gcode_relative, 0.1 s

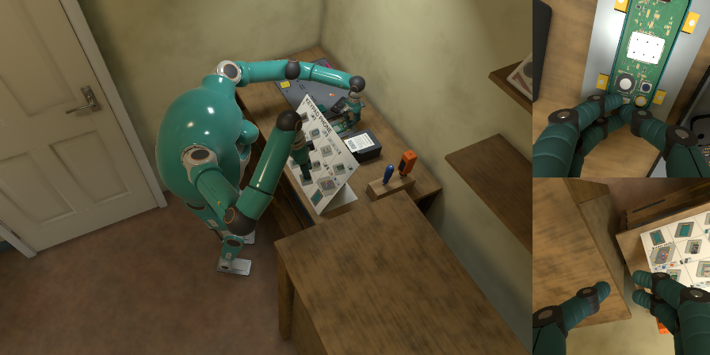R 391 -256 1236, 26 2 -97, -23 97 -4, 22, tips 0 -20 145, 12 19 146, -12 19 147. L 582 337 856, 1 0 -100, -72 69 0, 0, tips 0 7 145, 12 -7 147, -12 -2 145. Base. Camera 379 -1019 2275, -9 57 -82, 99 11 -3

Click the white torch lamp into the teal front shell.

T1 G91 G1 X0.0 Y0.0 Z0.0 A0.0 B0.0 C0.0 S22.2
T2 G91 G1 X0.3 Y0.3 Z-1.7
